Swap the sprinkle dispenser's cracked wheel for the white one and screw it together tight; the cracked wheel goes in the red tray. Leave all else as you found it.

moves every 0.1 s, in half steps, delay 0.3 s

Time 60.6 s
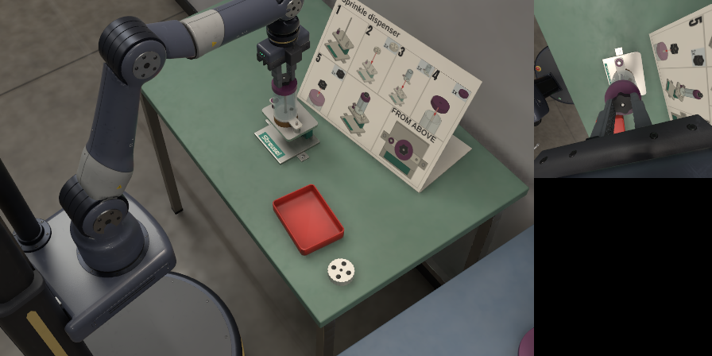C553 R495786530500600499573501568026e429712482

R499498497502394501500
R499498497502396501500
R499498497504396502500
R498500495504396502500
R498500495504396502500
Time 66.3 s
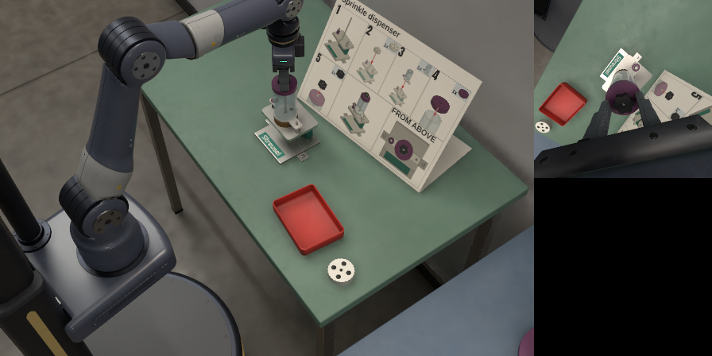C553 R495786530500600500512500599041e429712481

R498500499500606500500
R501500498500604500500
R501498498500604500500
R499498497500596500500
R498498499500556500500
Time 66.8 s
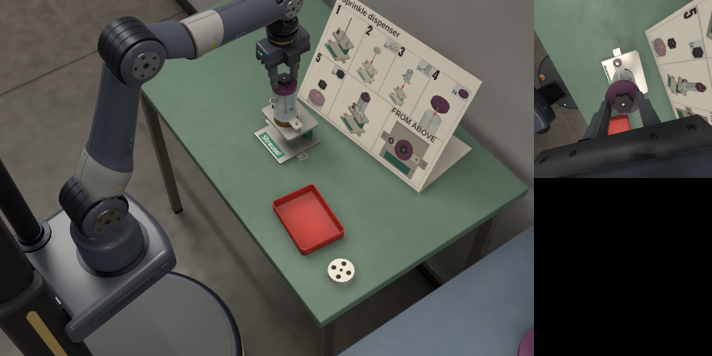C553 R495786530500600500590500544041e429712481

R498498499500518500500
hold
hold
R501500498500498500460
hold
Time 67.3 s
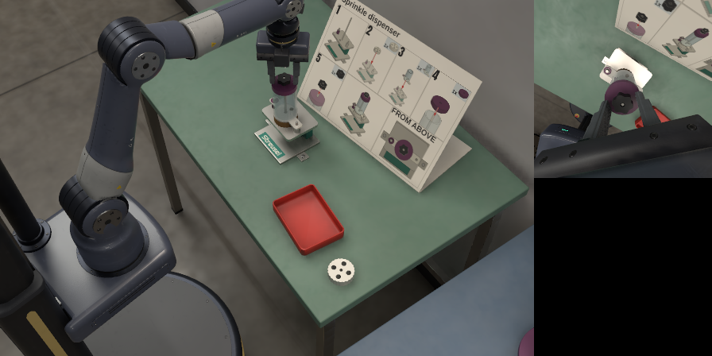C553 R495785530500600500599500490041e429712481

hold
hold
hold
hold
R499498497500490500500
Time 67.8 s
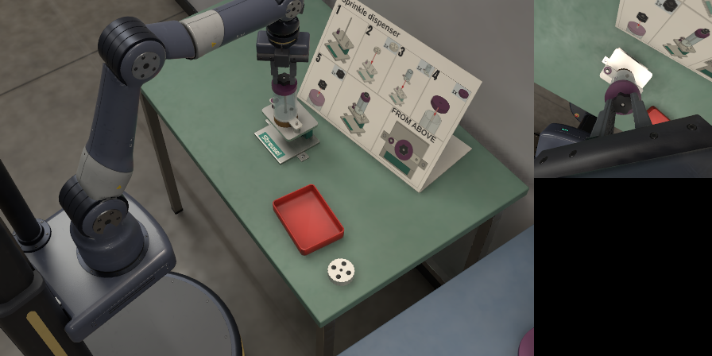C553 R495786530500600500600500490026e429712481

R499498497500452500500
R499498497500414500500
R499498497501398498500
R499498497503396499500
R499498497503394499500
R499498497503394499500
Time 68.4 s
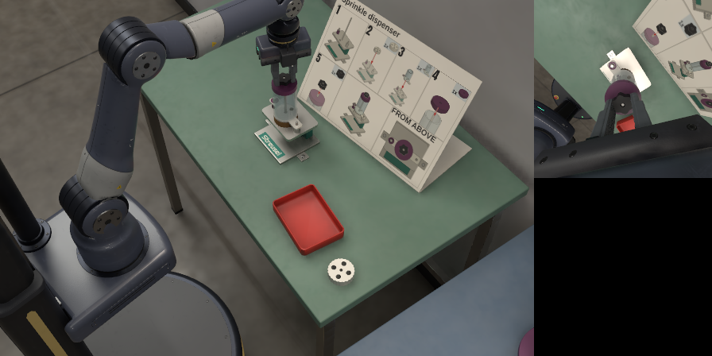C553 R495786530500600500594501534026e429712481

R499498497503396499500
R499498497502396501500
R499498497502394501500
R499498497502396501500
R499498497504394502500
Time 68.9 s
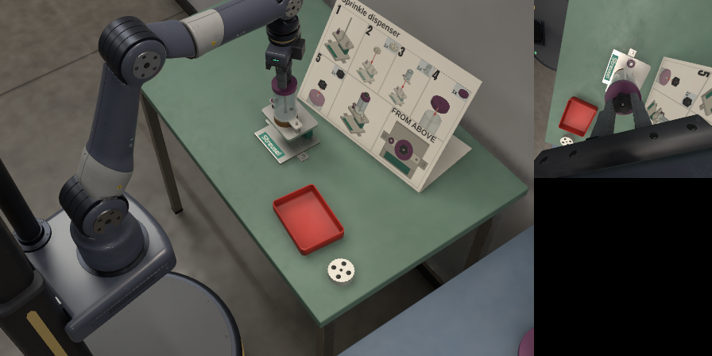C553 R495786531500600499521501598026e429712482

R497498496504396502500
R498498495504392502500
R498498495502394501500
R500498496502394501500
R500498496504396502500
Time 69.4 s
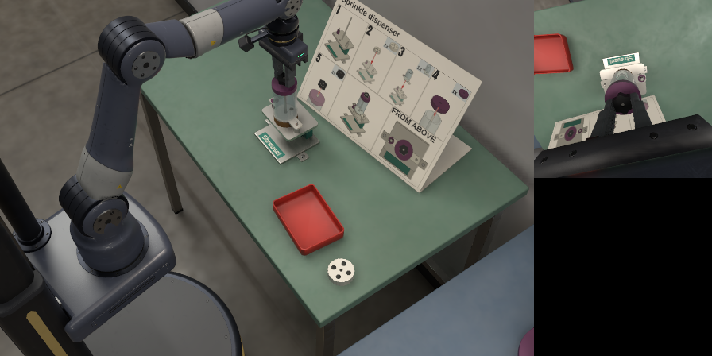C553 R495785531501600499429501570026e429712482

R500498496504396502500
R500498496502394501500
R500498496502396501500
R500498496502394501500
R500498496502394501500
